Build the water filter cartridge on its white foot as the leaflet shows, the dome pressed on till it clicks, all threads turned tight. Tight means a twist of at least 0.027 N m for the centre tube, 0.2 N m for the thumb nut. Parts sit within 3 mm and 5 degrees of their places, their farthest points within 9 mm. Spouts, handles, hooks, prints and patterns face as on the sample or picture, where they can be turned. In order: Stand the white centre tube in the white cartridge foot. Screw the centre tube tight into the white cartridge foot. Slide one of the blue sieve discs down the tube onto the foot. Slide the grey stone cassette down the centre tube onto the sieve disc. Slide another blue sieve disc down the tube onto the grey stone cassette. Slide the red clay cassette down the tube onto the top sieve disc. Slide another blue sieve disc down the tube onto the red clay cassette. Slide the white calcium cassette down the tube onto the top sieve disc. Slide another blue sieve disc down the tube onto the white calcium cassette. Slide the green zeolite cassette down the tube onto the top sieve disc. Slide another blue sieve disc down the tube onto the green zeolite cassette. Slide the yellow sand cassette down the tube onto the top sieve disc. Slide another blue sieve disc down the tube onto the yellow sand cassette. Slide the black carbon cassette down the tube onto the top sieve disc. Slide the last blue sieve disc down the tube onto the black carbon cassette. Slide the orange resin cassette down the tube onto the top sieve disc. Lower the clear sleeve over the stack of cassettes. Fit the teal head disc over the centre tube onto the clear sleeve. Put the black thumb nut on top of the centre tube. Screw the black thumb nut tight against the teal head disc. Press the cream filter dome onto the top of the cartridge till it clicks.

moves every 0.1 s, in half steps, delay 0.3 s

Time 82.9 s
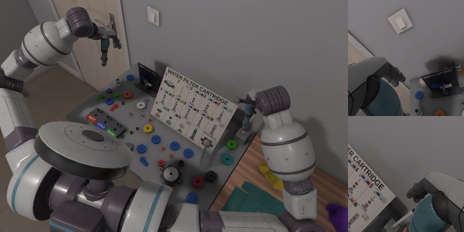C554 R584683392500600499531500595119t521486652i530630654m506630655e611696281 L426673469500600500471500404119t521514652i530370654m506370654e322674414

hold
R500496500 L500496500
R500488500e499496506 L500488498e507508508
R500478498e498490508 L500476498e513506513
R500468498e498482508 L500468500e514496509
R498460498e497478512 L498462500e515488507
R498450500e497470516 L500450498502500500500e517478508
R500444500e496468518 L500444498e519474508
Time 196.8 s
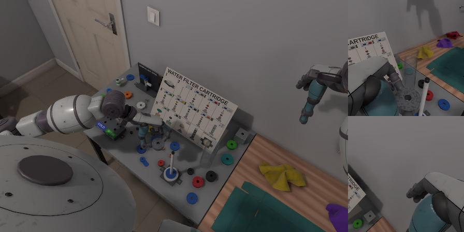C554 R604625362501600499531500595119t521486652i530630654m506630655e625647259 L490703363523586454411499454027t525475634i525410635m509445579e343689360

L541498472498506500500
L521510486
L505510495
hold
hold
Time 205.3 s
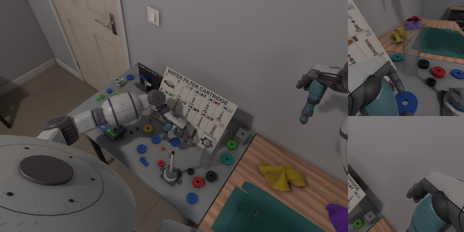C554 R604624362500600500531500595119t521486652i530630654m506630655e625648259 L509744390497585448400499505028t524475636i524408638m509445578e385700372

L494398454498478500500
L495400450498478500500
L494402445498478500500
L492412433498476500500
L488426424498476500500t501498499
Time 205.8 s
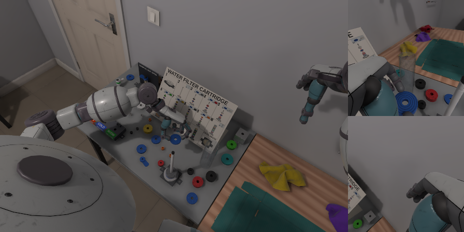C554 R604624362500600500531500595119t521486652i530630654m506630655e625648259 L508717378507585448401499486028t524475636i524408638m509445578e372692373

L487452417498480498500e468484495
L488480424498484500500
L491506449498490500500i500502499
L496520479
L499518496
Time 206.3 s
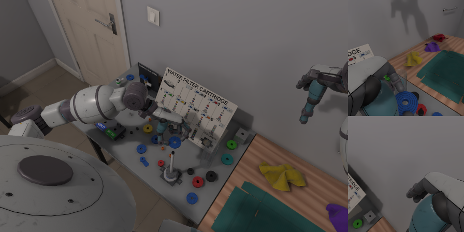C554 R604624362500600500531500595119t521486652i530630654m506630655e625648259 L506696360518585451406500466028t524475636i524408638m509445578e363686373

hold
hold
hold
L500508500
L500518502
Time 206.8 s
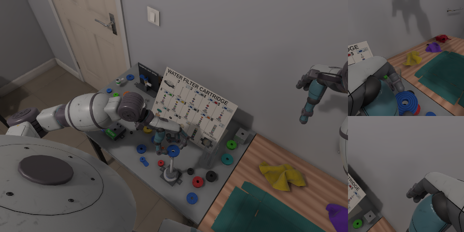C554 R604624362500600500531500595119t521486652i530630654m506630655e625648259 L505698353520585452408500461028t525475636i524408638m509445578e360688371

L500526502
L500532502
L500544500
L500560500
L500580500
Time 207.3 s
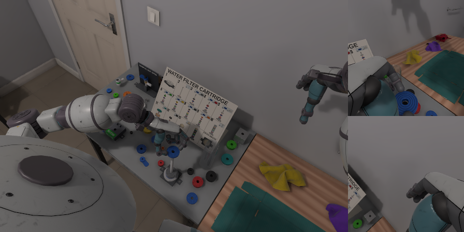C554 R604625362500600500531500595119t521486652i530630654m506630655e625648259 L505702353520585451408500461028t525475636i524408638m509445578e359690370

L500596500
L500604500
L500602502e492532472
L500600500e493528474
L500592500
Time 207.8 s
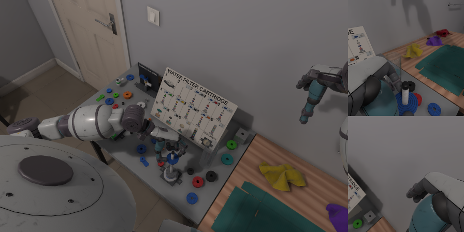C554 R604625362500600500531500595119t521486652i530630654m506630655e625648259 L505719353520585451408500462028t525475636i524408638m509445578e357696364

L500574500
L500556500
L498536500
L498522500t499498499
L500512500
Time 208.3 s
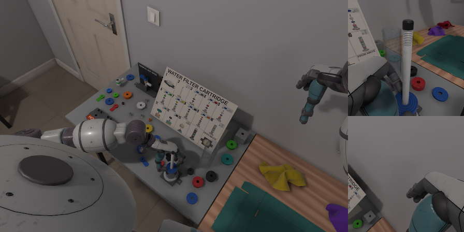C554 R604624362501600500531500595119t521486652i530630654m506630655e625648259 L505744354520585451408500462028t525475636i524408638m509445578e356704357

L500512500
L500514500t500498500
L500512500i500502499
L500508500
hold
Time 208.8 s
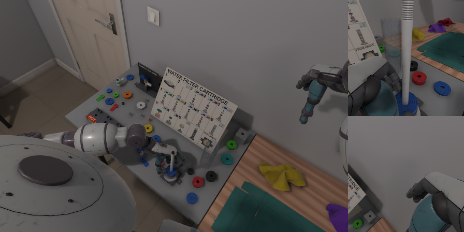C554 R604624362500600500531500595119t521486652i530630654m506630655e625648259 L505750354520585451408500462028t524475635i524408638m509445578e356707355

hold
hold
L500498500t500499500i500501500
Lt500500499i500501500
L500496502t500501501i500499501
L500494502t499501502i500499502
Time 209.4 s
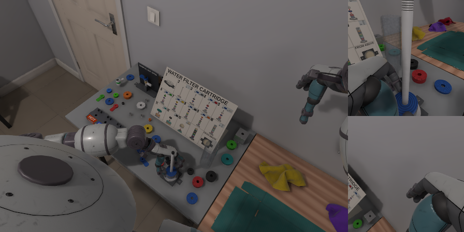C554 R604624362500600500531500595119t521486652i530630654m506630655e625648259 L505752353520585451408500462028t524475636i524409637m509445578e356707355

L496490509t499501504i499499503
L492486519t497504507i498496506m500501504
L486468534500498500500t498505507i498495507m500501507
L484446546500496500500t498504505i499495505m500499509
L485420552500494500500m500500508
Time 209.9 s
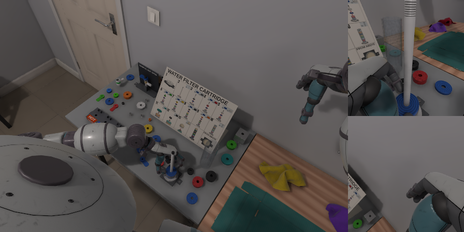C554 R604625362500600500531500595119t521486652i530630654m506630655e625648259 L504750355520585451408500461031t523477638i524407640m509445578e356707355

L487406548502492502500m500500507e489452530
L496396538502490502500t501501500m500501505e495452534
L504392528502486500500t501502500e501458531
L511392515502484500500
L517390506502482500500
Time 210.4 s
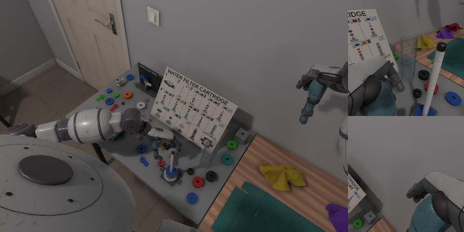C554 R604624362500600500531500595119t521486652i530630654m506630655e625648259 L501732367522586453410500456038t521482645i522401646m509446591e353698360

L528392492503478503500
L539400480503476503500
L556420459503474503500
L570448444505470505500
L579484431505470505500e618522530
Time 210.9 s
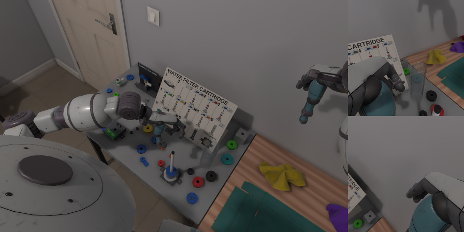C554 R604624362501600499531500595119t521486652i530630654m506630655e625648259 L506703369529587460419500441039t522483645i522401646m509446592e356689368

L578516425505470505500e622538514
L569548427503472503500e608556491
L557570435502474500500e584568471
L542592450498480498500e546574457
L531604462497484495500e516576446
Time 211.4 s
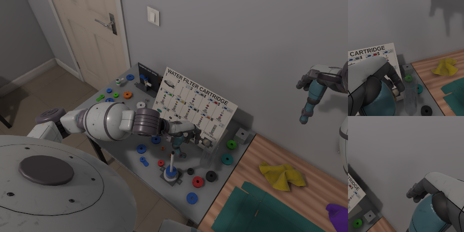C554 R604625362501600499531500595119t521486652i530630654m506630655e625648259 L524697354535589472438500422040t522483645i522401646m509446592e382692376

L520612476497486493500e489572440
L514614483498490491500e474564439
L506616489497494493500e466556441
L504616493497496495500e465550445
L503606497497496495500e470538452
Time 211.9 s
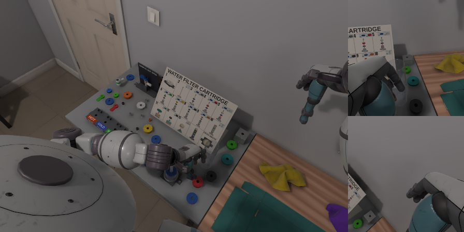C554 R604624362501600500531500595119t521486652i530630654m506630655e625648259 L534721344543587477452500412040t522483645i522401646m509446592e393711365

L501594496e474530461
L498566500e481520473
L498542500e489512483
L500520500e495504493
hold
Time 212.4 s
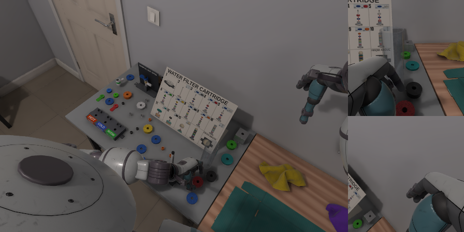C554 R604624362500600500531500595119t521486652i530630654m506630655e625648259 L535748342546585476454500411040t522483645i522401646m509446592e386722353

hold
hold
L504502509
L508508518
L508524518
L508540512
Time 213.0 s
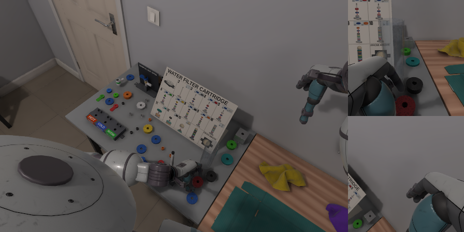C554 R604625362500600500531500595119t521486652i530630654m506630655e625648259 L535752342547585476454500411040t522483645i522401646m509446592e384724350

L503542507e496508489
L500534502e495506493
L498522500e495504493
L500514500e497504493
L502506500e498502498
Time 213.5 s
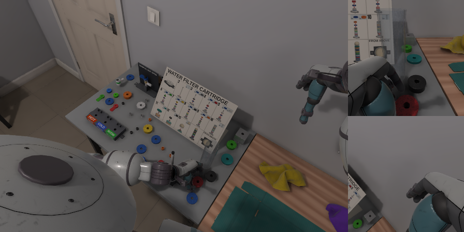C554 R604625362500600499531500595119t521486652i530630654m506630655e625648259 L537759346546585476454500411040t522483645i522401646m509446592e385725349

L500504500e500502500
hold
Lt500500501
Lt500498497i500501497
L504506499t501495492i501504492
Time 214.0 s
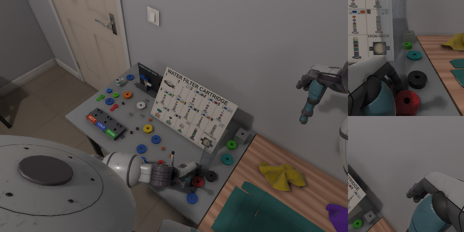C554 R604625362500600499531500595119t521486652i530630654m506630655e625648259 L537762346547585476454500411039t522483645i522401646m509446592e384725348

L507512497t501495492i501504492
L507514495t502496492i502504492
L505512497t501496495i501504496
Li501505498
L502502500t500497499i501504500
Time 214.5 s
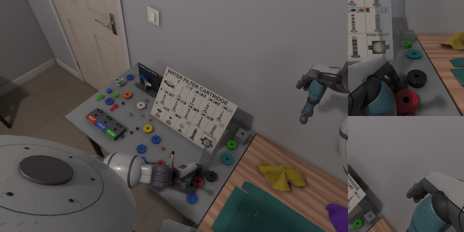C554 R604625362500600500531500595119t521486652i530630654m506630655e625648259 L538764345547585476454500411032t523478637i524406638m509446592e385726348

Lt499501502i500501500
L500504500t499500502i500502499
L500504500t499497501i500504498m500500496
L500502500
L500496500t500495498m500500496
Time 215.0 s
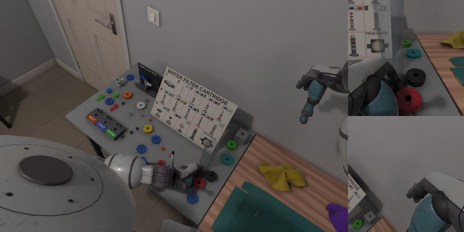C554 R604624362501600500531500595119t521486652i530630654m506630655e625648259 L538765345546585476454499411028t524476635i525410636m509446592e386727347

L500486500m500500496
L500468498m500500496e502490511
L498448498t500496498m500500496e504484519
L497424495m500500496e509480526
L496406489502502502500m500500496e515478532
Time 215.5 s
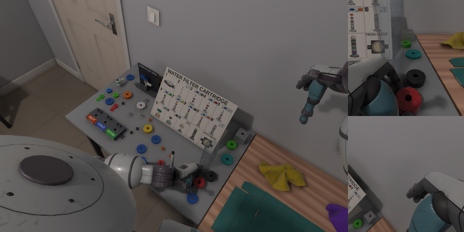C554 R604625362500600500531500595119t521486652i530630654m506630655e625648259 L538763345546585476455499411027t524475635i525410635m509446587e386726347

L493392484503504505500e522470540
L490390481503508505500t500497499m500499497e521464544
L481390486501514504500e512454550
L473392494501518504500e500442555
L464398513500524502500e477426560
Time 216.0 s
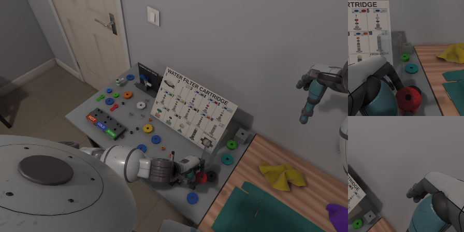C554 R604624362500600500531500595119t521486652i530630654m506630655e625648259 L537740342545586477453501412027t524475634i525410635m509446581e388721354

L456402531500530502500
L448408542498534500500
L443410545498534500500
L434416541497532497500
L427424533495530497500
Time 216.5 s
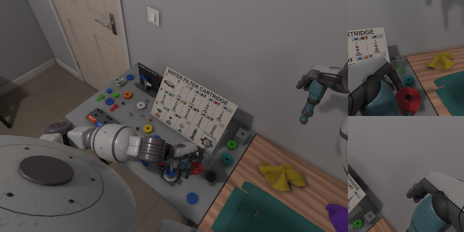C554 R604625362500600500531500595119t521486652i530630654m506630655e625648259 L528713344538588470436500423027t524475634i525410635m509445579e385705369

L425448524495526497500e408434500
L431474516495522497500e417452488
L455502509
L481518504496506499500
L496518501
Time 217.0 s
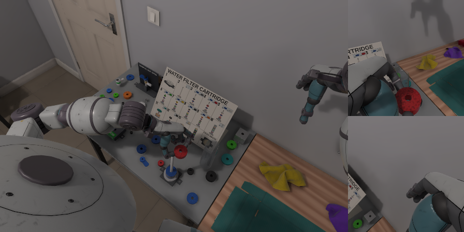C554 R604625362500600500531500595119t521486652i530630654m506630655e625648259 L509696352530586459419500442027t524475634i525410635m509445579e364684375

hold
hold
hold
hold
hold
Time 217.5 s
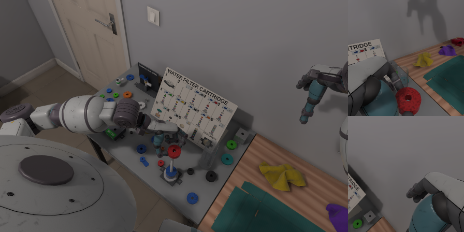C554 R604625362500600500531500595119t521486652i530630654m506630655e625648259 L505698353529585456416500446027t524475634i525410635m509445579e356682372

L496504507498500500500
L495510513
L494518511498500500500
L497526505
L498532502
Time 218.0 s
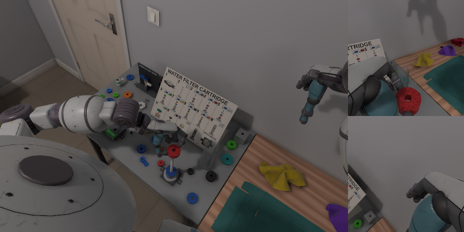C554 R604625362500600500531500595119t521486652i530630654m506630655e625648259 L505698354529585455416500446027t524475634i525410635m509445579e355682372

L500538500
L500554500
L500574500
L500592500e491532476
L500604500
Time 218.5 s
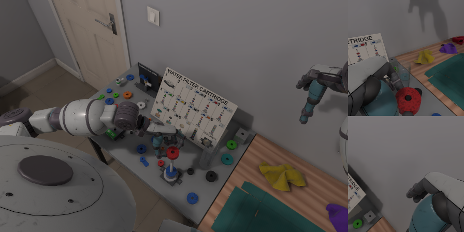C554 R604624362500600500531500595119t521486652i530630654m506630655e625648259 L504707355529584454416499446027t524475634i525410635m509445579e353685369

L500608500
L500604500t501495498i501505500m500499499
L500588500
L498570500
L498548500
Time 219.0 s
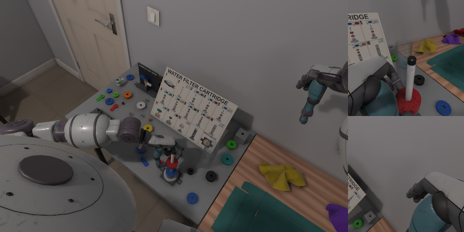C554 R604624362500600500531500595119t521486652i530630654m506630655e625648259 L504735355529584454416499446027t524475634i525410635m509444579e351697360

L500532500
L500520502e502500500
L500514500
L500512500
L500512500
